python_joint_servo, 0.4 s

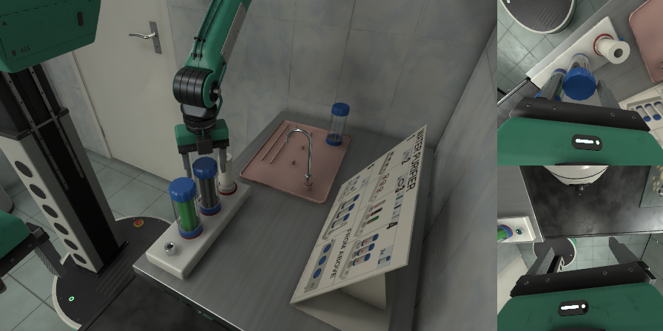R joints 32 74 -42 115 -106 88 -145, 465 -433 1065, 0 0 -100, 0 -100 0, 110. L joints 92 8 -124 97 87 -56 -144, 493 -15 974, -1 0 -100, 80 60 -1, 70. Torso joints 833. Base. Camera 798 -483 1429, -30 72 -63, 93 38 -1
right.servo_j([0.552, 1.283, -0.726, 2.011, -1.858, 1.537, -2.524])
right.gripper.move(0.110)
left.servo_j([1.598, 0.148, -2.172, 1.701, 1.520, -0.974, -2.506])
left.gripper.move(0.070)
torso.move(0.833)
base.move(0.000, 0.000, 0.000)

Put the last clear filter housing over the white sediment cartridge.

right.servo_j([0.551, 1.284, -0.726, 2.012, -1.858, 1.536, -2.523])
left.servo_j([1.635, 0.170, -2.147, 1.738, 1.542, -0.999, -2.505])
